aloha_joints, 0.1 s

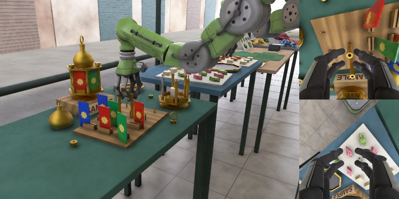R joints 40 -18 79 53 118 150 26, 392 -461 202, 0 0 -100, 61 79 0, 28, tips 19 -22 146, 18 22 146, -18 22 146, -18 -22 146. L joints -5 20 12 75 129 137 38, 562 156 102, 0 -1 -100, 8 100 -1, 20, tips 18 18 147, 18 -18 147, -18 -18 146, -18 18 146. Torso joints 790. Base. Camera -38 878 422, 54 -77 -34, -82 -57 0
[-0.082, 0.356, 0.213, 1.308, 2.245, 2.391, 0.672, 0.16, 0.018, 0.018, 0.147, 0.018, -0.018, 0.147, -0.018, -0.018, 0.146, -0.018, 0.018, 0.146, 0.702, -0.320, 1.381, 0.920, 2.062, 2.616, 0.446, 0.23, 0.019, -0.022, 0.146, 0.018, 0.022, 0.146, -0.018, 0.022, 0.146, -0.018, -0.022, 0.146, 0.790, 0.000, 0.000, 0.000]

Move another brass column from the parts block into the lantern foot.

[-0.082, 0.359, 0.211, 1.305, 2.248, 2.387, 0.675, 0.07, 0.018, 0.013, 0.147, 0.018, -0.012, 0.147, -0.018, -0.013, 0.146, -0.018, 0.014, 0.146, 0.702, -0.320, 1.381, 0.920, 2.062, 2.616, 0.446, 0.23, 0.018, -0.023, 0.146, 0.018, 0.023, 0.146, -0.018, 0.023, 0.146, -0.018, -0.022, 0.146, 0.790, 0.000, 0.000, 0.000]
